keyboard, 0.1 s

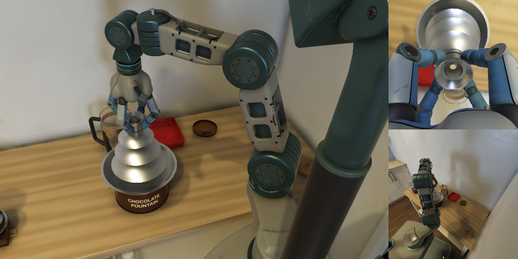R -146 614 752, 0 100 0, -94 0 35, 39, tips 0 -29 156, 29 0 157, 0 30 157, -29 0 157. Camera 914, 2 65 76, 100 -2 0

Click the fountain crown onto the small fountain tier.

> thumb 0 -6 2 index 8 0 3 middle 0 8 3 ring -8 0 3
